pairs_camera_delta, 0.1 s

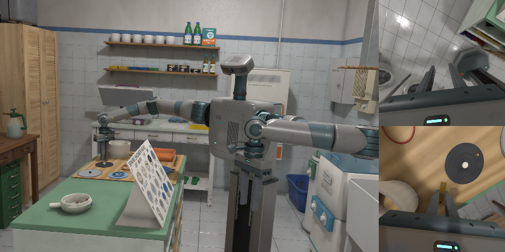R -559 211 2113, -5 98 18, -73 8 -68, 17. L 199 260 1074, -5 98 18, -52 -18 83, 44. Base. Camera 640, 5 -98 -18

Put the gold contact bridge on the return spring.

R: position x=+0 y=-10 z=-5 rotation rx=-0.2 ry=+0.0 rz=+0.0 grip=-17 | L: position x=+0 y=+0 z=+0 | base forward=+0 left=+0 turn_left=+0.0
